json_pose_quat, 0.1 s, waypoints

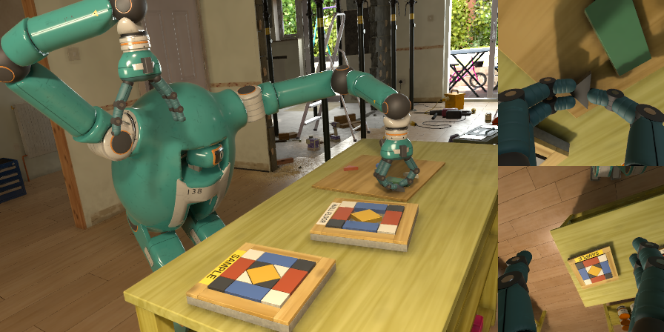R 357 -257 326, 0 0 -100, 0 100 0, 126, tips 0 -75 146, 12 74 147, -12 74 147. L 559 370 22, 0 0 -100, 50 86 0, 13, tips 0 16 130, 12 -14 131, -12 -14 131. Base. Camera 1192 -651 468, -76 59 -28, 64 76 -10
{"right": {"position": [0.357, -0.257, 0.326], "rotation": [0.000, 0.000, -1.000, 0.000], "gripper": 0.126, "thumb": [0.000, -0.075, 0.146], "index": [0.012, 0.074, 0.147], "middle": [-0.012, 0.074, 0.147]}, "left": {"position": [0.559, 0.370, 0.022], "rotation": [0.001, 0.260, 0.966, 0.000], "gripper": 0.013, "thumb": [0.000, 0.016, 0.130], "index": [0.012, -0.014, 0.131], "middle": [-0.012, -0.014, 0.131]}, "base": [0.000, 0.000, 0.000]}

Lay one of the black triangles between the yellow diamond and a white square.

{"right": {"position": [0.356, -0.257, 0.327]}, "left": {"position": [0.560, 0.357, 0.049], "rotation": [0.001, 0.305, 0.952, 0.000], "gripper": 0.000, "thumb": [0.000, 0.009, 0.126], "index": [0.012, -0.008, 0.129], "middle": [-0.012, -0.009, 0.128]}, "base": [0.000, 0.001, 0.000]}
